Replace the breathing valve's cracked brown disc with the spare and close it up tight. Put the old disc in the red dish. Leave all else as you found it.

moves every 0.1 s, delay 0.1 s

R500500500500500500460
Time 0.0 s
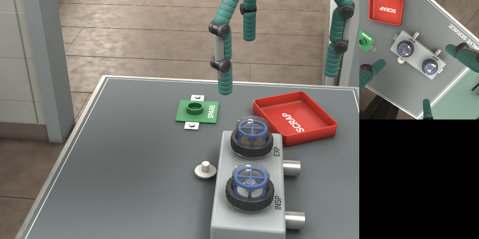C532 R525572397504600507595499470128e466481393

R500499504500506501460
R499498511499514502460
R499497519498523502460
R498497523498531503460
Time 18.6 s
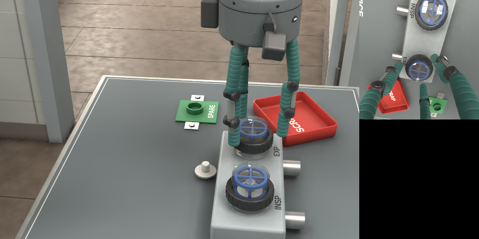C532 R524602411500600500431500427066e471509395

hold
hold
R499500500500500500471
hold
R500500500
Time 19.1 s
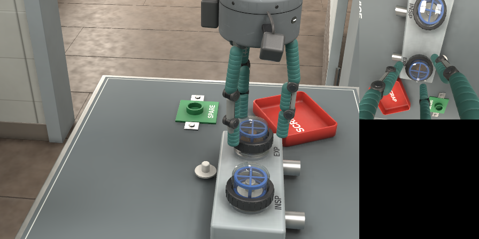C532 R524602411500600500430500429062e470509395

hold
hold
hold
hold
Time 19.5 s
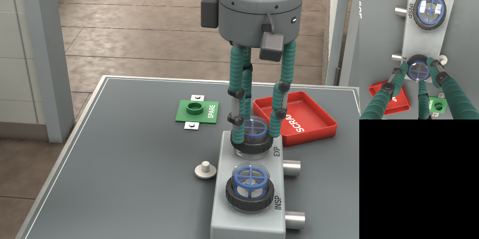C532 R524602411500600500430500429045e471509395

hold
R500499500500500500490
R500497500
R500496500
R500496500
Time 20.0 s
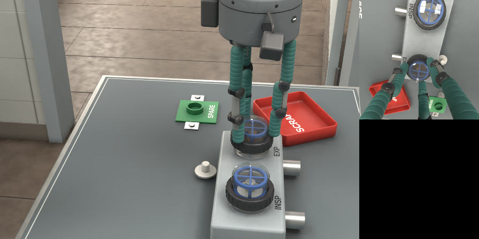C532 R524601411500600500430500429045e470509395

R500496500
R500496500
R500496500
R500495500
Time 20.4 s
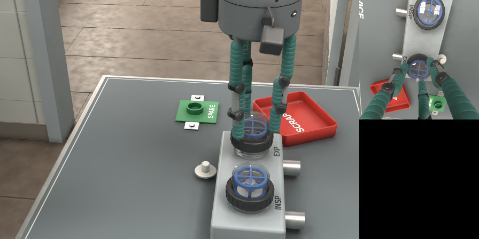C532 R524600411500600500430500429045e470508395

R500493500
R500491500
R500490500
R501491500
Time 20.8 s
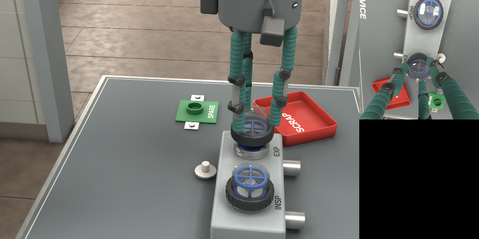C532 R524596412500600500430500429045e469507395

R500493500
hold
R500499500
hold
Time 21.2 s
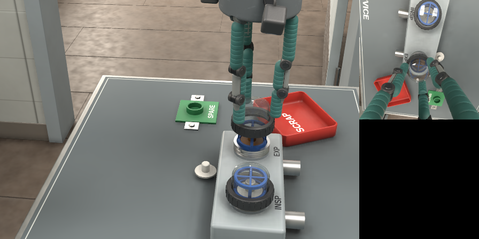C532 R524594412500600500430500429045e469507395

hold
R493497497
R483495492500501500500
R470493486500503500500
R459494481500503500500
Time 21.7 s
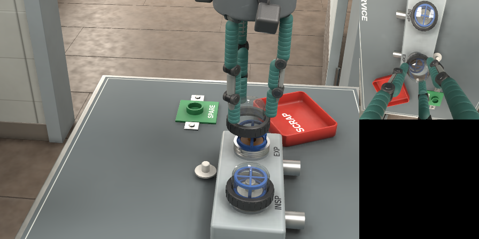C532 R521593410500600500429500429045e465505393

R455501479500503501500
R455510479500504501500
R462524482500504501500
R469534486500504501500
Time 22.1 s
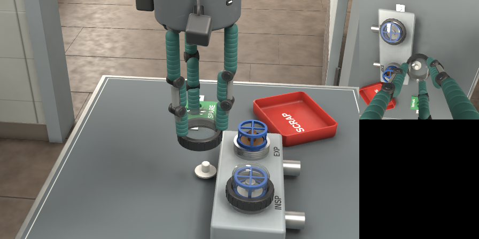C532 R503594401501600500426501433045e449499385

R480539491500504502500
R489538495500503501500
R495531498
R498522499500501500500
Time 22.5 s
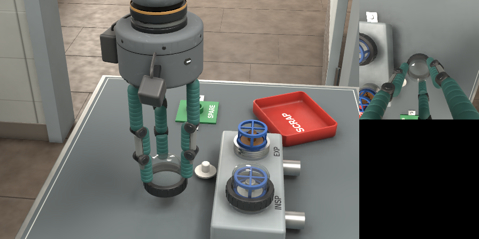C532 R493609397500600500422500437045e449499384

R499514500
R500510500
R500506500
R500503500500500499515
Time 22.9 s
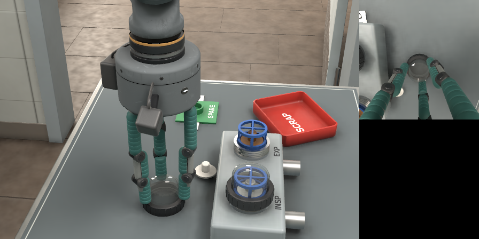C532 R493617396500600500422500438045e453501385

R500500500
hold
hold
hold
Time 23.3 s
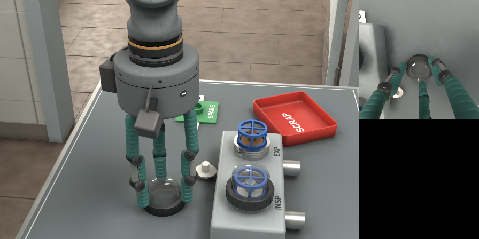C532 R493617396501600500422500438056e453501385

hold
hold
hold
R500492500
R501483501500499500500
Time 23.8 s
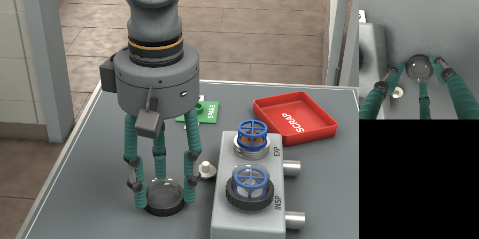C532 R493617396500600500422500438060e453501385

R506473503500494497500
R512469506499489494500
R519470510499486492500
R526475513499485491494
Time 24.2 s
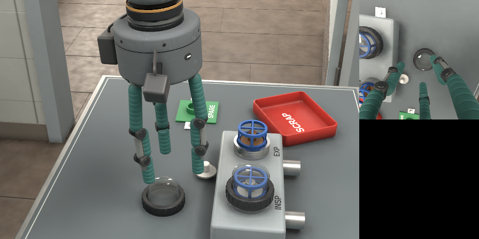C532 R496605398507600500429505430060e446498383

R531480514499485491500
R532483515499485491500
R533485515498485491500
R534488516499485491500
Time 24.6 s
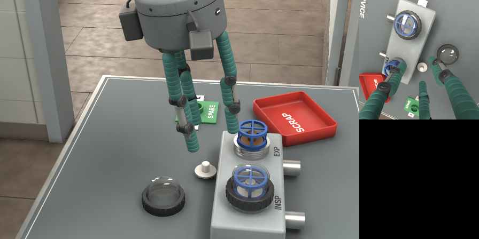C532 R511596405521598502450512414054e446498385

R532494515499486491500
R528499512499488492500
R518504509500492494500
R509507505500495496500
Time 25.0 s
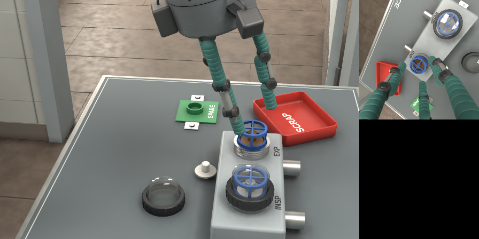C532 R522595411530595505467515407054e450499387

hold
hold
hold
hold
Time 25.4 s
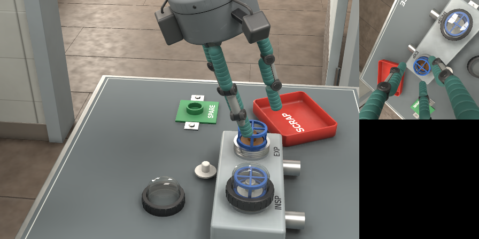C532 R523596411532595506469516406054e451500387

R501508500
R501515500
R500516500
R499512500501500500478
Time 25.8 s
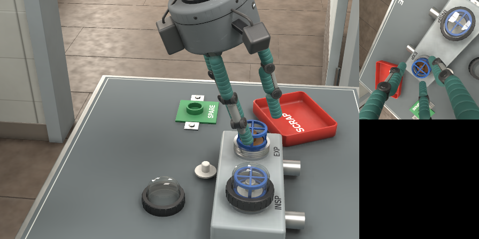C532 R523600411532595506469516406054e452500388

R499507500
R500503500500500500500
hold
hold
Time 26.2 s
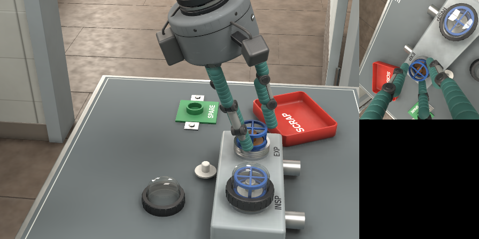C532 R523603411532595506469516406041e454501388

hold
hold
hold
R499493500500500500490
R499487500
